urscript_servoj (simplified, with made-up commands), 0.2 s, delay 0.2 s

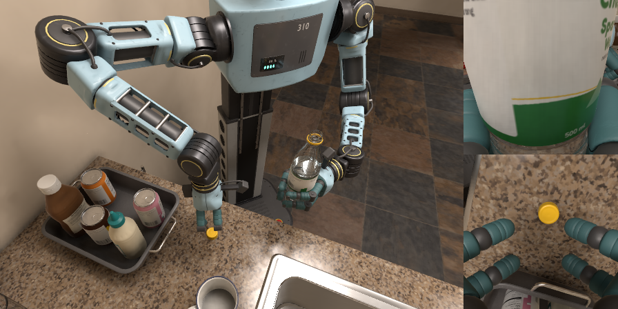R joints -35 110 14 127 -89 59 -115, 366 -310 1008, 2 5 -100, 94 -34 1, 38, tips 19 -28 114, 19 26 114, -19 27 114, -19 -27 114. L joints 16 12 -44 97 -75 35 -172, 428 -151 1091, 17 -98 8, -98 -18 -4, 8, tips 19 10 131, 19 -15 130, -19 -11 128, -19 10 128. Torso joints 818. Camera 696 -393 1608, -62 25 -74, 38 93 0
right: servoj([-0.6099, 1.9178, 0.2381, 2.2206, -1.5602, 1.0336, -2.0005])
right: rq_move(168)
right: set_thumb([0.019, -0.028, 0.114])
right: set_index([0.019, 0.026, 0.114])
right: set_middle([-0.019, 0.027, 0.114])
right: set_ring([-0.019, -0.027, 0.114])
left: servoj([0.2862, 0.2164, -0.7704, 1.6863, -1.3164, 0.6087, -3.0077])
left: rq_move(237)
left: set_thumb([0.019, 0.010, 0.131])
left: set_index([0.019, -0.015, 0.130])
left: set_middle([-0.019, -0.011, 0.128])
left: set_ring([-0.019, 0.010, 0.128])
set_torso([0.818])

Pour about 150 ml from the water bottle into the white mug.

right: servoj([-0.3293, 1.3529, 0.2927, 2.2492, -1.5447, 1.3667, -2.1937])
right: rq_move(58)
right: set_thumb([0.019, -0.052, 0.132])
right: set_index([0.019, 0.052, 0.131])
right: set_middle([-0.019, 0.052, 0.130])
right: set_ring([-0.019, -0.052, 0.130])
left: servoj([0.2915, 0.2209, -0.7730, 1.6891, -1.3213, 0.6058, -2.9961])
left: rq_move(255)
left: set_thumb([0.019, 0.004, 0.129])
left: set_index([0.019, -0.007, 0.127])
left: set_middle([-0.019, -0.007, 0.127])
left: set_ring([-0.019, 0.007, 0.127])
